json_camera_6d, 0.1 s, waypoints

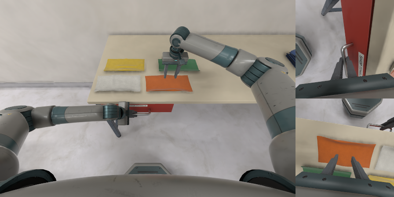R 141 -141 764, 0 48 88, -100 0 0, 54. L -86 105 815, 34 15 93, -1 -99 17, 14. Base. Head 0 55. Camera 1430, 0 -57 -82
{"right": {"position": [0.141, -0.141, 0.764], "rotation": [-0.001, 0.876, -0.482, -1.000, -0.001, -0.001], "gripper": 0.054}, "left": {"position": [-0.086, 0.105, 0.815], "rotation": [-0.939, 0.065, 0.337, -0.008, -0.986, 0.167], "gripper": 0.014}, "base": [0.000, 0.000, 0.000], "head": [0.001, 0.959]}

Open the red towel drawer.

{"right": {"position": [0.140, -0.141, 0.764], "rotation": [0.011, 0.878, -0.479, -1.000, 0.010, -0.005], "gripper": 0.054}, "left": {"position": [-0.086, 0.112, 0.811], "rotation": [-0.944, 0.056, 0.325, 0.000, -0.985, 0.170], "gripper": 0.007}, "base": [-0.001, 0.000, 0.000], "head": [-0.006, 0.956]}
